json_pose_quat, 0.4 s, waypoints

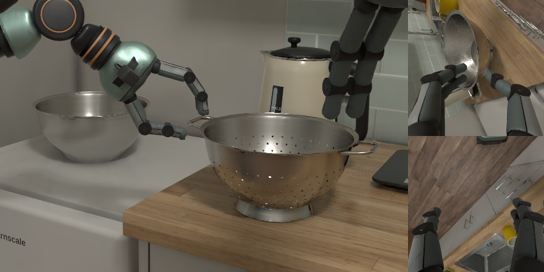R 657 -238 1162, 0 0 -100, 0 100 0, 126, tips 0 -75 146, 12 74 147, -12 74 147. L 613 218 1056, 77 -11 -63, -62 9 -78, 31, tips 0 24 145, 12 -24 146, -12 -24 146. Camera 401 -628 1271, 26 93 -27, 96 -26 2
{"right": {"position": [0.657, -0.238, 1.162], "rotation": [0.001, 0.000, -1.000, 0.000], "gripper": 0.126, "thumb": [0.000, -0.075, 0.146], "index": [0.012, 0.074, 0.147], "middle": [-0.012, 0.074, 0.147]}, "left": {"position": [0.613, 0.218, 1.056], "rotation": [0.282, -0.592, 0.681, -0.324], "gripper": 0.031, "thumb": [0.000, 0.024, 0.145], "index": [0.012, -0.024, 0.146], "middle": [-0.012, -0.024, 0.146]}}

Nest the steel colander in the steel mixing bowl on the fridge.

{"left": {"position": [0.636, 0.215, 1.026], "rotation": [0.283, -0.592, 0.681, -0.326], "gripper": 0.018, "thumb": [0.000, 0.016, 0.145], "index": [0.012, -0.018, 0.146], "middle": [-0.012, -0.018, 0.146]}}
